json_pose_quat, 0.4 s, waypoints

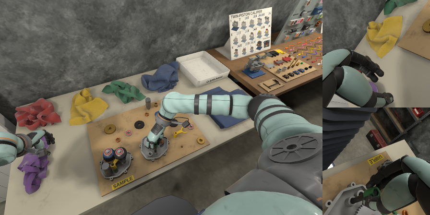R 359 -180 95, 0 0 -100, -24 97 0, 11, tips 12 26 104, 20 48 105, 5 51 105. L 508 178 160, 0 0 -100, -96 28 0, 30, tips 13 -18 105, 20 -60 106, 6 -60 105. Base. Camera 78 -39 688, 57 -33 -75, -49 -87 1
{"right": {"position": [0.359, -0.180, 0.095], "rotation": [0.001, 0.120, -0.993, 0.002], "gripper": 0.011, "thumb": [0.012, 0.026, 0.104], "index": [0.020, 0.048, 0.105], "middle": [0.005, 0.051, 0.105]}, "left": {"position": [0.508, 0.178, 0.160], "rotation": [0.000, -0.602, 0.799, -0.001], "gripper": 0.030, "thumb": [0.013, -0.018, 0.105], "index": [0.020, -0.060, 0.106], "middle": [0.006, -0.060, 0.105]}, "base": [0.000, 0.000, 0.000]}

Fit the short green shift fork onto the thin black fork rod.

{"right": {"position": [0.358, -0.180, 0.062], "rotation": [0.000, 0.120, -0.993, 0.002], "gripper": 0.000, "thumb": [0.013, 0.035, 0.102], "index": [0.020, 0.046, 0.104], "middle": [0.005, 0.045, 0.102]}, "left": {"rotation": [0.000, -0.597, 0.802, -0.001], "thumb": [0.013, -0.018, 0.104], "middle": [0.006, -0.061, 0.105]}}
